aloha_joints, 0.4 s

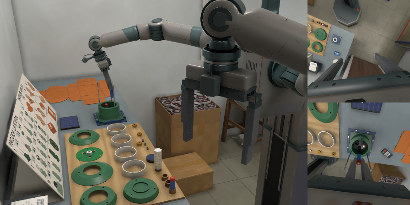R joints 99 65 -113 61 -81 92 -8, 547 -685 186, -24 -1 -97, 4 -100 0, 17. L joints 126 72 -100 106 -72 110 -111, 478 477 438, 0 0 -100, -54 84 0, 128. Torso joints 764. Base. Camera 748 1001 770, -24 -90 -38, -96 27 -2
[2.202, 1.261, -1.737, 1.857, -1.259, 1.924, -1.930, 1.00, 1.725, 1.134, -1.974, 1.060, -1.417, 1.607, -0.143, 0.13, 0.764, 0.000, 0.000, 0.000]

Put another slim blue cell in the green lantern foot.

[2.202, 1.262, -1.737, 1.857, -1.259, 1.925, -1.929, 1.00, 1.556, 1.102, -1.965, 1.006, -1.389, 1.450, -0.164, 0.00, 0.764, 0.000, 0.000, 0.000]
